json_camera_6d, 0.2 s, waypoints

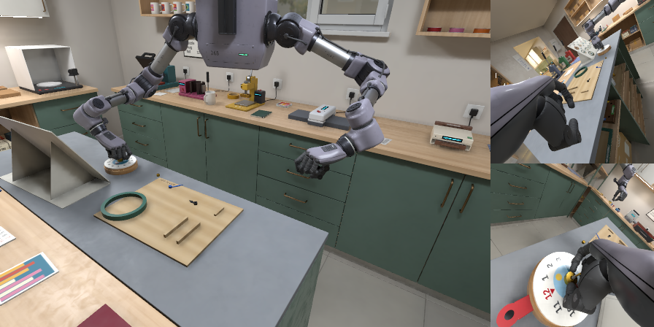R -538 -13 1169, -3 89 46, 97 13 -21, 10, tips 15 28 108, 22 62 109, 5 44 72, -11 40 64, -27 38 58. L 195 43 867, -36 85 40, 93 27 25, 10, tips 15 -29 108, 22 -64 109, 5 -44 74, -11 -40 66, -27 -38 59. Base. Camera 1453, 2 -89 -46
{"right": {"position": [-0.538, -0.013, 1.169], "rotation": [0.245, -0.439, 0.864, 0.969, 0.135, -0.206], "gripper": 0.010, "thumb": [0.015, 0.028, 0.108], "index": [0.022, 0.062, 0.109], "middle": [0.005, 0.044, 0.072], "ring": [-0.011, 0.040, 0.064], "little": [-0.027, 0.038, 0.058]}, "left": {"position": [0.195, 0.043, 0.867], "rotation": [-0.102, -0.457, 0.883, 0.929, 0.274, 0.249], "gripper": 0.010, "thumb": [0.015, -0.029, 0.108], "index": [0.022, -0.064, 0.109], "middle": [0.005, -0.044, 0.074], "ring": [-0.011, -0.040, 0.066], "little": [-0.027, -0.038, 0.059]}, "base": [0.000, 0.000, 0.000]}

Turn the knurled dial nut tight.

{"right": {"position": [-0.539, -0.012, 1.168], "rotation": [0.266, -0.436, 0.860, 0.964, 0.144, -0.225], "gripper": 0.000, "thumb": [0.018, 0.048, 0.099], "index": [0.020, 0.043, 0.097], "middle": [0.005, 0.044, 0.069], "ring": [-0.011, 0.040, 0.061], "little": [-0.027, 0.037, 0.056]}, "left": {"position": [0.195, 0.043, 0.867], "rotation": [-0.102, -0.457, 0.884, 0.929, 0.274, 0.249], "gripper": 0.010, "thumb": [0.015, -0.029, 0.108], "index": [0.022, -0.063, 0.109], "middle": [0.005, -0.044, 0.074], "ring": [-0.011, -0.039, 0.066], "little": [-0.027, -0.038, 0.059]}, "base": [0.000, 0.000, 0.000]}
